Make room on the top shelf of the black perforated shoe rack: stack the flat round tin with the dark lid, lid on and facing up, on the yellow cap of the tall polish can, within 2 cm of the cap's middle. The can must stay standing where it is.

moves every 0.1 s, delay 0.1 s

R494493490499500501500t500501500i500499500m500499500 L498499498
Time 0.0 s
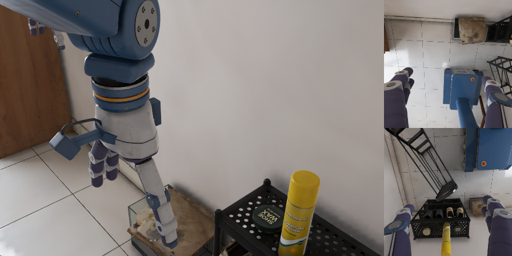C532 R481588343500600500435500576126t500425646i512574647m488574647e445482282 L404588502500600500565500424126t500575645i512426647m488426647e373456476

R497492494499500500500t500512500i500488500m500488500 L499499499
R502489504501502499500
R510485513502504498500t500510499i500490499m500490499
R517482520502505497500t500507499i500497499m500497499
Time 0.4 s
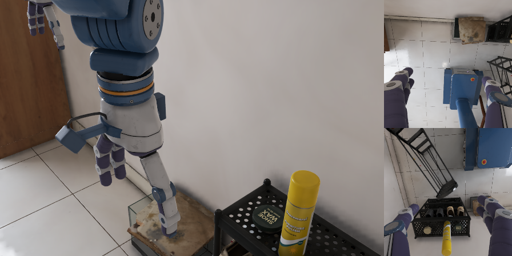C532 R483587345501600500436501577109t500436646i512562647m488562647e452470291 L404588502500600500565500424126t500575645i512426647m488426647e373456475

R521480527502507496500t500506500i500496500m500496500
R524479531502509494500t500501502i500496501m500496501 L498500499
R527478534502510493500t500514502i500483501m500483501
R528478534503511492500t500501500i500498500m500498500
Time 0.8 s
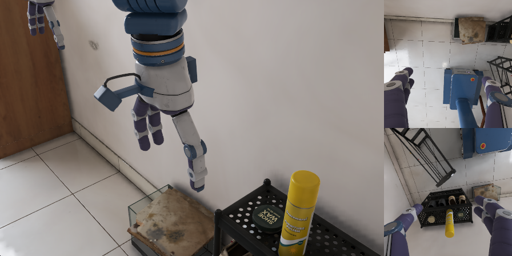C532 R495580359509600502446503584099t500441647i512557647m488557647e460455313 L404588502500600500565500424126t500575645i512426647m488426647e373456475

R527480534503512492500t500503499i500498500m500498500
R527479534503513491500t500495498i500506499m500506499
R526480534503513491500
R527479535503514491500
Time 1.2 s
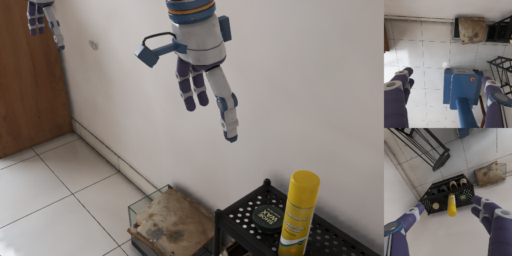C532 R509572375520598503461505592092t500445646i512554647m488554647e462446336 L404588502500600500565500424126t500575645i512426647m488426647e373456475

R526480535503515491500
R527480535503515491500
R528480534503514491500
R528480534503513491500
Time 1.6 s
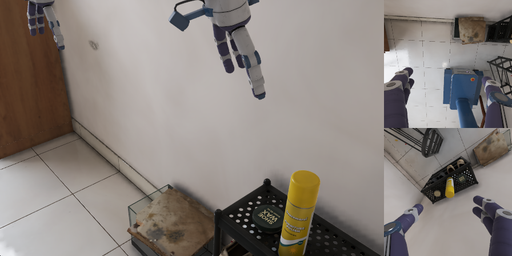C532 R522564392533594501482505598095t500443645i512556647m488556647e459444355 L404588502500600500565500424126t500575645i512426647m488426647e373456475

R529480534502512491500
R529480535502511492500
R528481534502510493500
R524483530502508494500
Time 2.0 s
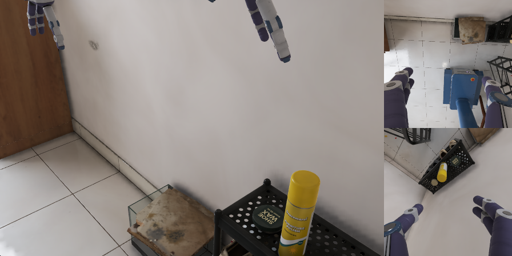C532 R536556408543590498499503600095t500443645i512556647m488556647e456448370 L404588502500600500565500424126t500575645i512426647m488426647e373456475

R518487523501506496500
R509493514500504498500
R502498506
hold
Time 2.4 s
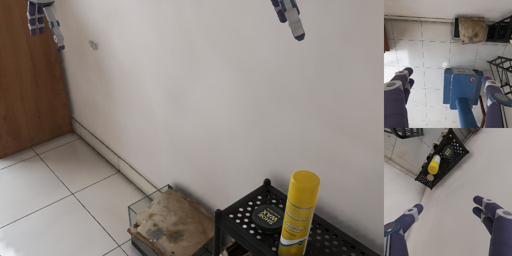C532 R544552418546589496507501600095t500443645i512556647m488556647e455456379 L404588502500600500565500424126t500575645i512426647m488426647e373456475

hold
hold
hold
hold
R491505491
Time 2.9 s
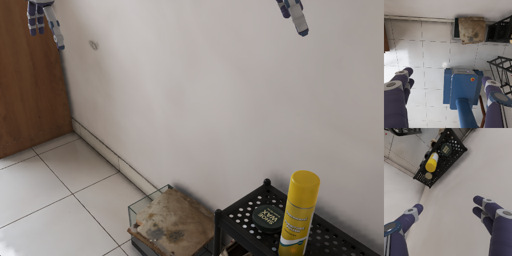C532 R545551419548588497507500600095t500443645i512556647m488556647e455457379 L404588502500600500565500424126t500575645i512426647m488426647e373456475

R490504491
R490504491
hold
hold
hold
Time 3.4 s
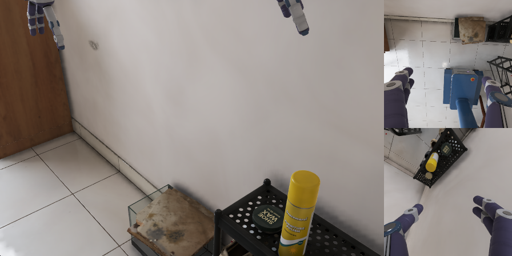C532 R545550419548588497507500600095t500443645i512556647m488556647e455457379 L404588502500600500565500424126t500575645i512426647m488426647e373456475

R490506492 L499500499
R490510492e503537508 L499504499e503522503
R491515492e503542508 L498509499e503527503
R492520492e503548508 L498514499e503532503
R492523493e503551508 L499519499e503536503
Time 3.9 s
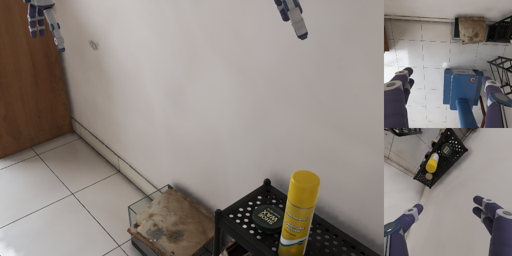C532 R545553419547588496507500600095t500443645i512556647m488556647e455459379 L404590502500600500565500424126t500575645i512426647m488426647e373458476

R491529493e503555508 L499524498e504542503
R492530493e503557508 L499526499e504543503
R492528493e503555508 L499524499e504541503
R493522493e503550507 L498519499e503537503
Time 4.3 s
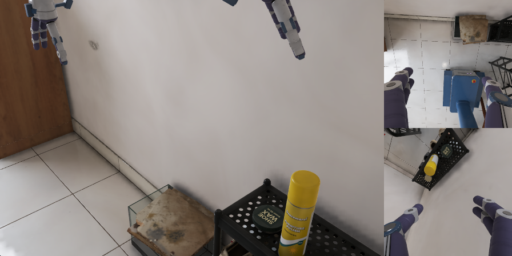C532 R545562419547588496507500600095t500443645i512556647m488556647e455469379 L404600502500600500565500424126t500575645i512426647m488426647e373468476

R492519493e502547507 L498515498e503533502
R492519493499501500500e502547507 L498515498e503533502
R492520494e502548507 L499517499e503535502
R493520494e502548507 L499516499e503534502
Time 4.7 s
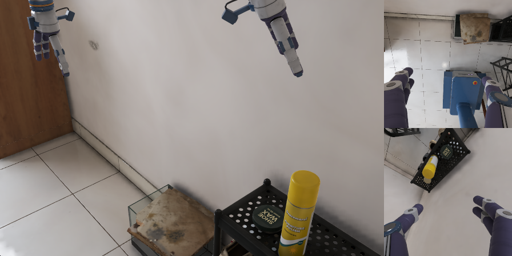C532 R545570419547588496507500600095t500443645i512556647m488556647e455476380 L404608502500600500565500424126t500575645i512426647m488426647e373475476

R493518494e503547506 L499515499e502533502
R493520494e502548506 L499517499e502535502
R493522493500500500500e503550506 L498519499e503537503
R494523494e503551506 L498521499e503538503
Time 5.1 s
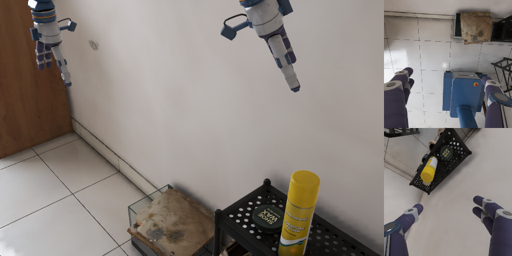C532 R545577419548588496508500600095t500443645i512556647m488556647e455484380 L404615502500600500565500424126t500575645i512426647m488426647e373483476

R495521495e503551507 L499520499e503537502
R495519496e502551507 L499519498e503536502
R496520496e502551507 L499520499e503537502
R495520495e503551507 L498520499e503537503
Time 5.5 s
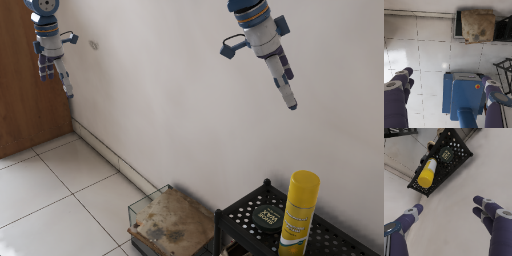C532 R545586419548588497507500600095t500443645i512556647m488556647e455493380 L404624502500600500565500424126t500575645i512426647m488426647e373492476

R495520495e503550507 L498520499e503537503
R496517495e502547506 L499517499e503534502
R496517495e502547506 L499517499e503534502
R496518495e502548506 L499517499e503534502
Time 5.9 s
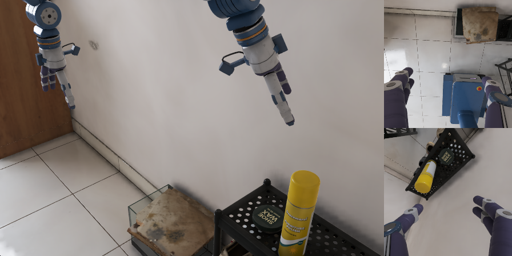C532 R545594419547588497507500600095t500443645i512556647m488556647e455501380 L404632502500600500565500424126t500575645i512426647m488426647e373500476

R496516496e502546506 L499516499e502533502
R496516496e502546506 L499517499e502534502
R496517496e502547506 L499518499e502535502
R497516496e502546506 L499516499e502534501
